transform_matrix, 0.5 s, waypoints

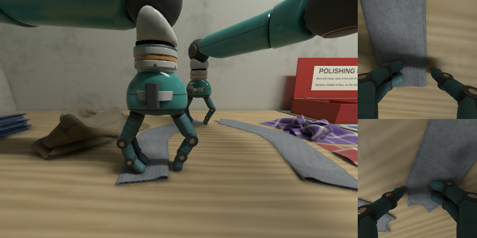R 661 -70 838, 5 -2 -100, 42 91 0, 44, tips 0 -31 145, 12 29 146, -12 30 146. L 387 34 837, 1 1 -100, 0 -100 -1, 45, tips 0 32 145, 12 -30 146, -12 -30 146. Base. Head 0 15. Camera 190 0 967, 97 0 -26, 0 -100 0
right matrix: -0.905 0.423 0.051 0.661 0.422 0.906 -0.020 -0.070 -0.055 0.003 -0.999 0.838; gripper: 0.044; thumb: 0.000 -0.031 0.145; index: 0.012 0.029 0.146; middle: -0.012 0.030 0.146
left matrix: 1.000 -0.001 0.013 0.387 -0.002 -1.000 0.010 0.034 0.013 -0.010 -1.000 0.837; gripper: 0.045; thumb: 0.000 0.032 0.145; index: 0.012 -0.030 0.146; middle: -0.012 -0.030 0.146
base: 0.000 0.000 0.000
head: 0.002 0.262

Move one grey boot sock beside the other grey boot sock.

right matrix: -0.905 0.423 0.048 0.661 0.422 0.906 -0.026 -0.071 -0.054 -0.003 -0.999 0.835; gripper: 0.035; thumb: 0.000 -0.027 0.145; index: 0.012 0.024 0.147; middle: -0.012 0.024 0.146
left matrix: 1.000 -0.001 0.011 0.387 -0.001 -1.000 0.010 0.034 0.011 -0.010 -1.000 0.835; gripper: 0.035; thumb: 0.000 0.027 0.145; index: 0.012 -0.026 0.147; middle: -0.012 -0.025 0.146
